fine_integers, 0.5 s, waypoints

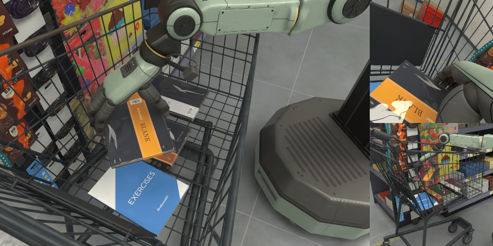R 745 -34 677, 0 2 -100, 100 -2 0, 115, tips 19 -18 144, 27 134 142, 5 134 145, -16 133 142. Camera 793 431 1227, -22 -59 -78, -94 35 0
74544,-3432,67731,-22365,-21885,-227,11520,1920,-1782,14401,2707,13399,14244,530,13390,14470,-1621,13309,14182

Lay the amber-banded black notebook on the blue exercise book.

75709,-371,65754,-17867,-25565,-297,11520,1823,331,14807,2608,12610,14447,540,12645,14643,-1539,12670,14383
